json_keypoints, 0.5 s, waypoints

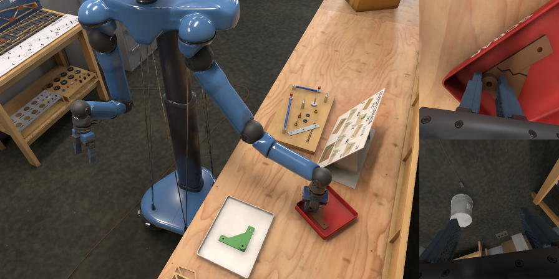R 411 -215 169, 35 0 -94, 28 95 11, 94. L 256 766 25, 0 1 -100, -12 99 1, 25. Base. Camera 1077 661 1286, -62 -26 -74, -35 94 -3
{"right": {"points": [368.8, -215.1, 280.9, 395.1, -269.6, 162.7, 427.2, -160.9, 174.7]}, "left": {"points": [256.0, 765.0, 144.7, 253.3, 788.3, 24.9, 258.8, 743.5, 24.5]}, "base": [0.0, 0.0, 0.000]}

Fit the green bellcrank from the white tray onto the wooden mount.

{"right": {"points": [369.0, -214.8, 280.8, 395.5, -269.5, 162.7, 427.6, -160.7, 174.6]}, "left": {"points": [256.0, 764.6, 143.9, 252.6, 794.3, 24.0, 259.6, 736.5, 23.7]}, "base": [-0.2, 0.1, -0.001]}
